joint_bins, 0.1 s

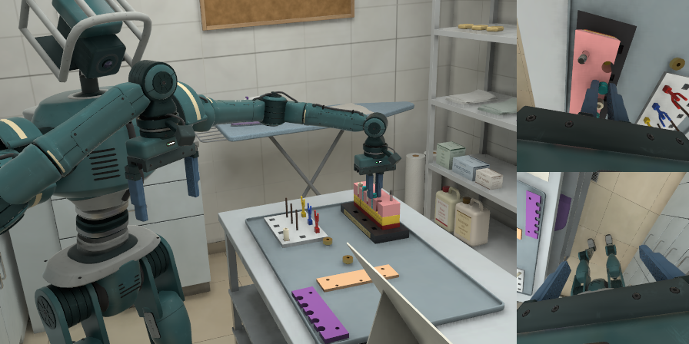R joints 96 34 -65 106 -76 115 -103, 396 -128 1229, 0 0 -100, 0 -100 0, 110. L joints 53 77 -59 59 85 -83 -57, 394 649 969, -2 2 -100, -61 -79 0, 15. Torso joints 492. Base. Camera 1064 -689 1573, -60 73 -33, 78 62 -6

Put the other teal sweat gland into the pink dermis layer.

128 128 128 128 128 128 128 255 128 128 128 128 128 128 128 66 128 128 128 128
